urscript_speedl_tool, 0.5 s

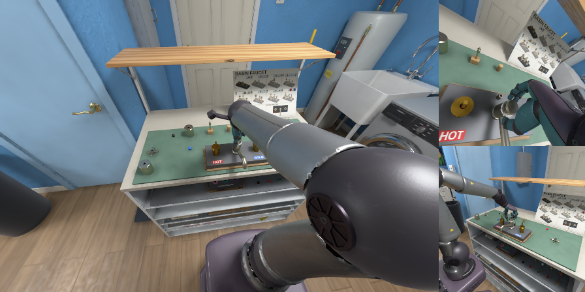R 80 452 479, 0 100 -2, 27 2 96, 39, tips 15 20 124, 23 74 125, 6 74 125, -10 40 66, -22 39 59. Base. Head -7 46. Camera 580, 0 72 70, 100 0 0

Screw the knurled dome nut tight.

speedl(in_tool([-0.002, -0.001, 0.001, 0.01, 0.00, -1.17]), a=5)
rq_move(150)
set_thumb([0.000, 0.000, 0.000])
set_index([0.000, 0.000, 0.000])
set_middle([0.000, 0.000, 0.000])
set_ring([0.000, 0.000, 0.000])
set_little([0.000, 0.000, 0.000])
set_base([0.000, 0.000, 0.000])
set_head([0.00, 0.00])
